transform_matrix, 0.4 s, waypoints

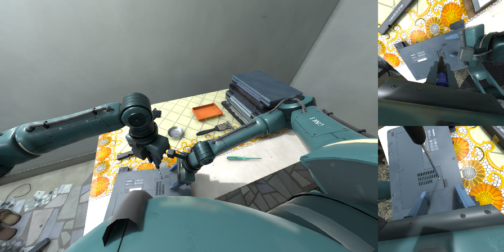R 342 -41 39, 15 56 -82, 97 -25 1, 66. L 352 3 191, 0 0 -100, -70 -71 0, 17. Base. Head -20 45. Camera 105 -28 572, 67 -24 -71, -34 -94 0
right matrix: 0.198 0.969 0.150 0.342 0.793 -0.248 0.556 -0.041 0.576 0.009 -0.817 0.039; gripper: 0.066
left matrix: 0.711 -0.703 -0.004 0.352 -0.703 -0.711 0.002 0.003 -0.004 0.001 -1.000 0.191; gripper: 0.017
base: 0.000 0.000 0.000
head: -0.351 0.784

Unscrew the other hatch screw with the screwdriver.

right matrix: 0.199 0.968 0.153 0.343 0.796 -0.251 0.551 -0.041 0.571 0.013 -0.821 0.037
left matrix: -0.186 -0.982 0.000 0.356 -0.982 0.186 0.002 0.004 -0.002 0.001 -1.000 0.191; gripper: 0.000
